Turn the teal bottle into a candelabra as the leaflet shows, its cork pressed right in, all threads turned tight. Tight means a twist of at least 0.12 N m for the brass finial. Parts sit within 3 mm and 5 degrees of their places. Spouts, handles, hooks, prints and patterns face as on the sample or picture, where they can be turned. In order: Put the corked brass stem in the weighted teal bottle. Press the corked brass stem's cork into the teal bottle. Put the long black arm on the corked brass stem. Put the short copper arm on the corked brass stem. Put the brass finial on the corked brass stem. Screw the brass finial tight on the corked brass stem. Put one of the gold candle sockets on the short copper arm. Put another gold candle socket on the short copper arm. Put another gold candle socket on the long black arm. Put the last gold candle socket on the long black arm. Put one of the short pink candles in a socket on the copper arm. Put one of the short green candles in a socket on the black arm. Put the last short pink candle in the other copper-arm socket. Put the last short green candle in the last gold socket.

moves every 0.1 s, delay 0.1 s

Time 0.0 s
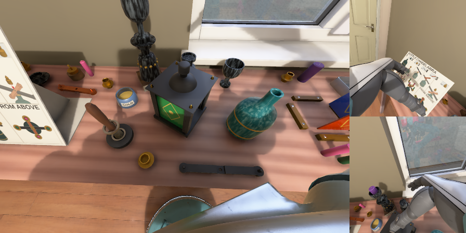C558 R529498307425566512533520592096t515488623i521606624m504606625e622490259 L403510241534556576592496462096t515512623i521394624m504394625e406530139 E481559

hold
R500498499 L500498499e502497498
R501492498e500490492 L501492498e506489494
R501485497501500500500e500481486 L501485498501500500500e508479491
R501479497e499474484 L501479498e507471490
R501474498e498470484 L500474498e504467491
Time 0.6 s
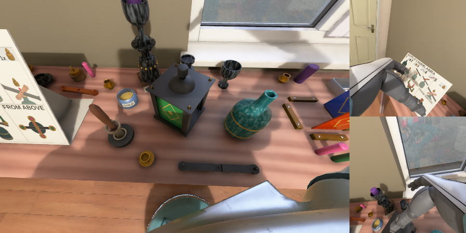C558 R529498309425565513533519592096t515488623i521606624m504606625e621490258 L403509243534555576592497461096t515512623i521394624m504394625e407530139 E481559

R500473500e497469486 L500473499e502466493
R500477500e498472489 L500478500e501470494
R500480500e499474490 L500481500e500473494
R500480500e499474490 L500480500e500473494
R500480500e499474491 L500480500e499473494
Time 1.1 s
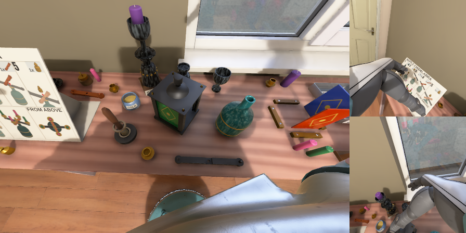C558 R527497314425565513533520592096t515488623i521606624m504606625e618487257 L401508249534555576592497461096t515512623i521394624m504394625e406525142 E481559

R500480500e499474492 L500480500e499473495
R500479501e499474492 L500479500e499473495
R500479501e498474492 L500479500e499472496
R500481501e499475493 L500480501e499473496
R500482501e499475494 L500481501e499473496
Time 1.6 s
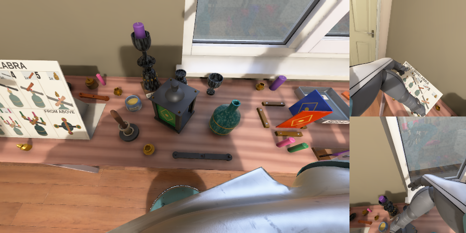C558 R525497321425565513533519592096t515488623i521606624m504606625e614484259 L399509255534555576592497461096t515512623i521394624m504394625e403522146 E481559

R500481501e498474494 L499481501e499472496
R499479501e497473494 L499480501e498471497
R499482502e497473494 L499481502e498471497
R499487502e499475495 L500487502e500473496
R500494502499500500500e499485498 L500494502499500500500e501482497
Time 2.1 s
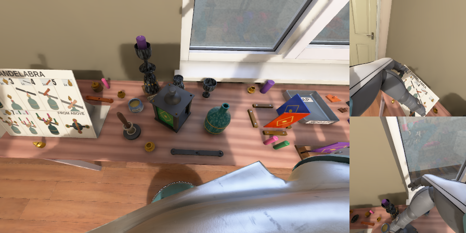C558 R522499327425565513533519592096t515488623i521606624m504606625e611483262 L396511261534555576592497461096t515512623i521394624m504394625e400519150 E481559

hold
R500501502 L499500502
hold
hold
R500499499
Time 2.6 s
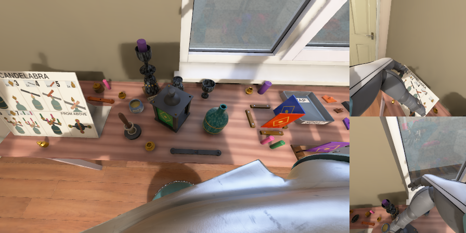C558 R522501329426566512533520592096t515488623i521606624m504606625e610481262 L396512263534556576592496461096t515512623i521394624m504394625e400516150 E481559

L500500500500501501500t500497501i500503501m500503500
L499502503499503503500t500492501i500508501m500509500
L497504506498506506500t500489501i500511501m500512500
L496507509497510510500t500489500i500512500m500512500
L495509511496512512500t500489500i500511500m500512500
